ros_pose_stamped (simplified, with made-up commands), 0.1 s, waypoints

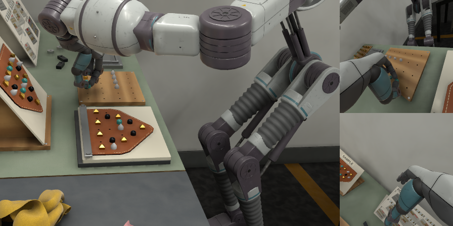R 773 -187 1200, 0 0 -100, 100 0 0, 119, tips 21 -14 152, 30 130 154, 6 130 155. L 682 76 816, 5 3 -100, 74 67 5, 0, tips 24 -43 133, 28 -70 136, 9 -54 84. Camera 1036 1355 1357, -40 -82 -42, -91 41 8
right_pose: {position: {x: 0.7733, y: -0.1868, z: 1.1996}, orientation: {x: 0.707, y: 0.707, z: 0.001, w: 0.001}}
right_gripper: {position: 0.1190}
right_thumb: {thumb_x: 0.0213, thumb_y: -0.0136, thumb_z: 0.1519}
right_index: {index_x: 0.0299, index_y: 0.1296, index_z: 0.1536}
right_middle: {middle_x: 0.0057, middle_y: 0.1302, middle_z: 0.1545}
left_pose: {position: {x: 0.6825, y: 0.0755, z: 0.8159}, orientation: {x: 0.404, y: 0.915, z: 0.022, w: 0.015}}
left_gripper: {position: 0.0000}
left_thumb: {thumb_x: 0.0239, thumb_y: -0.0429, thumb_z: 0.1335}
left_index: {index_x: 0.0278, index_y: -0.0702, index_z: 0.1357}
left_middle: {middle_x: 0.0085, middle_y: -0.0543, middle_z: 0.0842}

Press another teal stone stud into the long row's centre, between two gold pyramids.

right_pose: {position: {x: 0.7729, y: -0.1864, z: 1.1999}, orientation: {x: 0.707, y: 0.707, z: 0.000, w: 0.000}}
left_pose: {position: {x: 0.6971, y: 0.1682, z: 0.8390}, orientation: {x: 0.399, y: 0.916, z: 0.023, w: 0.014}}
left_gripper: {position: 0.0005}
left_thumb: {thumb_x: 0.0249, thumb_y: -0.0514, thumb_z: 0.1300}
left_index: {index_x: 0.0287, index_y: -0.0626, index_z: 0.1323}
left_middle: {middle_x: 0.0086, middle_y: -0.0553, middle_z: 0.0807}
